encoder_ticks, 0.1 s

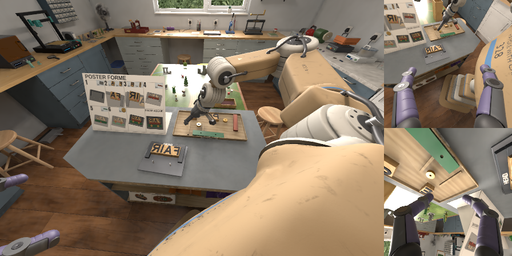R joints 105 63 -111 123 -67 -26 58, 427 -376 105, 48 -6 -88, 4 100 -5, 59, tips 0 -38 146, 0 38 147. L joints 96 52 -45 144 -64 23 -135, 262 87 346, 12 -77 -63, -95 -28 16, 126, tips 0 75 146, 0 -74 147. Torso joints 516. Base. Head -42 47. Camera 79 -54 546, 51 -46 -73, -67 -74 0
3242,2759,783,3451,1285,1752,2713,59,0,-38,146,0,38,147,3140,2635,1542,3688,1319,2311,516,126,0,75,146,0,-74,147,516,0,0,2048,1570,2580

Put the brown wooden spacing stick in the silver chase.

3248,2825,778,3447,1255,1739,2753,60,0,-38,146,0,38,147,3140,2635,1541,3688,1319,2311,516,126,0,75,146,0,-74,147,517,0,0,2048,1570,2580
